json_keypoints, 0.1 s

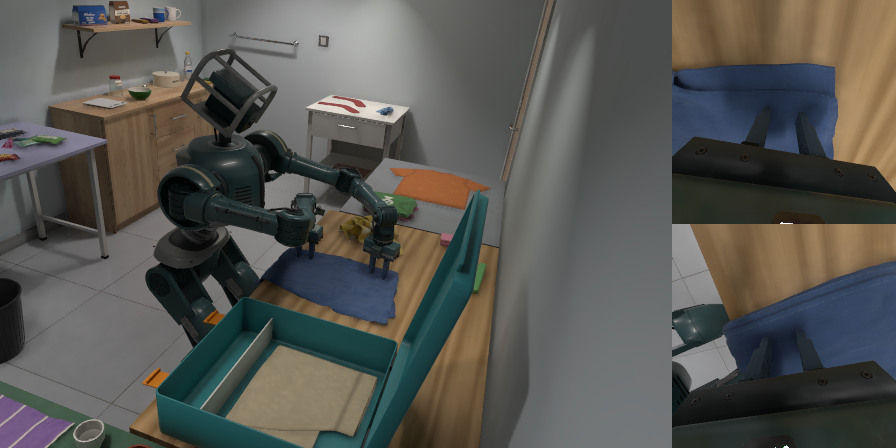R 278 99 801, 1 15 -99, 100 -1 1, 34. L 535 106 799, 1 0 -100, 98 -21 1, 34. Base. Camera 809 -1247 1646, -27 85 -45, 93 35 9
{"right": {"points": [277.3, 81.0, 919.6, 251.1, 98.7, 800.7, 305.0, 98.3, 801.0]}, "left": {"points": [534.1, 106.6, 919.0, 561.5, 100.4, 799.2, 508.4, 111.8, 798.8]}, "base": [0.0, 0.0, 0.000]}

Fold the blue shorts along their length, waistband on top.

{"right": {"points": [277.3, 80.9, 916.9, 251.1, 98.7, 798.1, 305.0, 98.3, 798.4]}, "left": {"points": [534.0, 106.6, 916.4, 561.5, 100.4, 796.7, 508.3, 111.8, 796.2]}, "base": [-0.1, 0.0, 0.000]}
